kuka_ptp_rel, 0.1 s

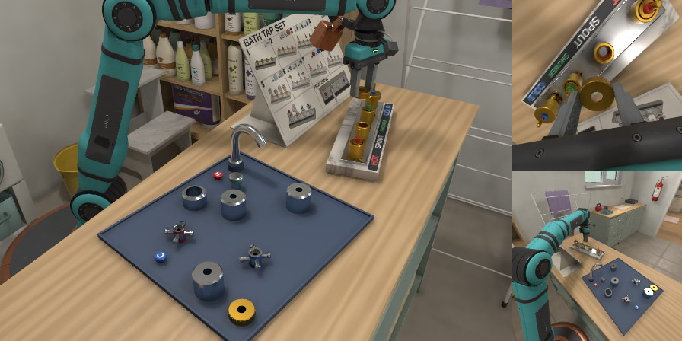R joints 1 15 77 0 88 -129, 809 -10 151, 0 0 -100, -78 -62 0, 44. Base. Camera 567 -1078 652, -2 82 -58, 100 2 -1

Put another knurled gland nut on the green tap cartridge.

PTP_REL {A1 -0.57, A2 0.55, A3 -0.22, A4 -0.14, A5 -0.28, A6 -1.52}
GRIP(34.0)
